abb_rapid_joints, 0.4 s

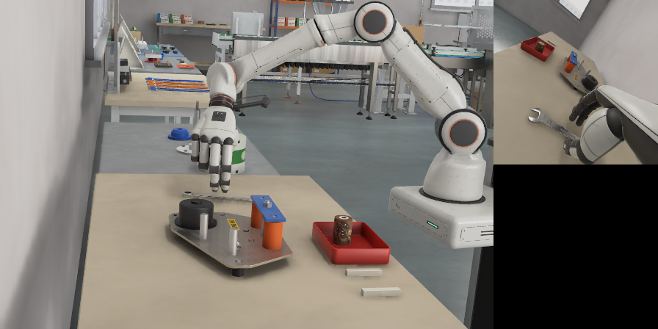R joints 28 37 83 21 83 -137, 656 -142 894, 3 8 -100, 42 90 8, 40, tips 22 34 177, 34 95 178, 9 95 178, -14 58 92, -31 57 82. Torso joints 468. Base. Camera 1187 1467 1347, -34 -91 -23, -94 33 6
MoveAbsJ [27.9,37.3,82.8,21.4,82.8,-136.8], vmax, fine, tool0;
g_MoveTo 39.7;
Set_thumb [21.5,34.3,176.7];
Set_index [34.0,95.2,177.6];
Set_middle [9.0,95.3,177.8];
Set_ring [-14.1,57.7,92.3];
Set_little [-30.8,56.5,82.1];
Set_torso [468.1];
Set_base [0.0,0.0,0.0];

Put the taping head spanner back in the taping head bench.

MoveAbsJ [32.7,28.8,92.1,24.9,90.5,-145.6], vmax, fine, tool0;
g_MoveTo 76.3;
Set_thumb [21.5,17.3,176.7];
Set_index [34.0,114.8,177.7];
Set_middle [9.1,115.1,177.8];
Set_ring [-14.1,56.9,93.7];
Set_little [-30.5,55.5,84.2];
